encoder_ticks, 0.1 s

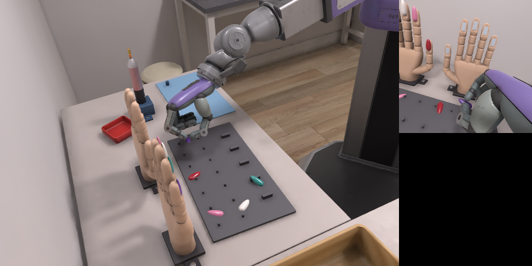R joints 33 77 86 30 -28 -1, 684 -324 853, 44 24 -86, 70 -70 16, 0, tips 18 37 104, 19 57 103, 7 33 78, -9 30 70, -18 31 63. Torso joints 630. Base. Camera 1126 35 1312, -64 -47 -61, -52 85 -11
2429,2922,86,2392,1733,2033,0,18,37,104,19,57,103,7,33,78,-9,30,70,-18,31,63,630,0,0,2048

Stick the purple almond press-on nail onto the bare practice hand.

2423,2906,76,2422,1836,2088,0,18,39,103,19,54,101,7,33,78,-9,29,70,-17,31,63,630,0,0,2048
